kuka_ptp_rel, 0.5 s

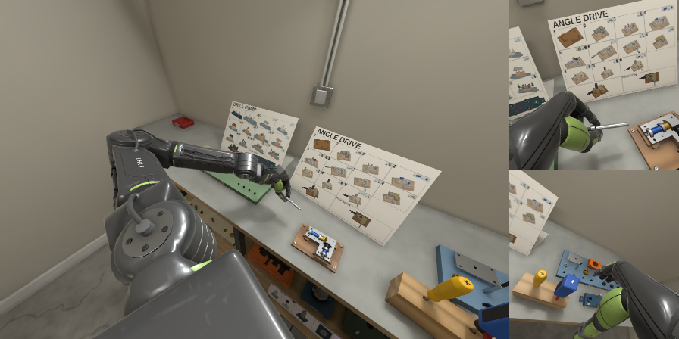R joints 92 51 -63 120 -110 98 -118, 457 -191 314, 0 0 -100, 100 0 0, 96, tips 15 -12 123, 21 106 124, 4 106 125, -13 107 122, -28 104 102. L joints 101 97 -121 127 52 -36 75, 403 345 114, 14 -42 -90, -95 -33 0, 0, tips 15 -38 124, 17 -54 125, 6 -45 63, -10 -43 56, -22 -42 51. Torso joints 457. Base. Head 55 40. Camera 70 71 596, 44 63 -64, 82 -57 0

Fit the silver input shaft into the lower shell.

R: PTP_REL {A1 0.06, A2 0.06, A3 0.04, A4 0.18, A5 0.07, A6 0.07, A7 0.12}
L: PTP_REL {A1 -8.50, A2 -11.09, A3 -10.60, A4 -2.74, A5 -46.77, A6 8.85, A7 49.92}
L: SET_thumb({thumb_x 1.5, thumb_y 0.5, thumb_z -0.2})
